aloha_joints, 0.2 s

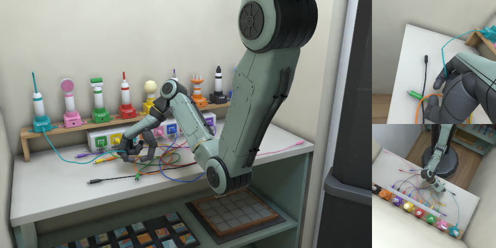R joints 28 14 109 39 -107 -39, 538 -84 40, -12 18 -98, 85 53 0, 5, tips 23 39 128, 24 74 130, 8 52 88, -13 48 79. Torso joints 664. Base. Camera -130 632 533, 52 -78 -35, -84 -55 -2
[0.488, 0.236, 1.895, 0.685, -1.862, -0.683, 0.04, 0.023, 0.039, 0.128, 0.024, 0.074, 0.130, 0.008, 0.052, 0.088, -0.013, 0.048, 0.079, 0.664, 0.000, 0.000, 0.000]

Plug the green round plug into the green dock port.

[0.495, 0.263, 1.842, 0.716, -1.882, -0.709, 0.06, 0.023, 0.038, 0.128, 0.024, 0.075, 0.130, 0.007, 0.053, 0.090, -0.013, 0.048, 0.079, 0.664, 0.000, 0.000, 0.000]
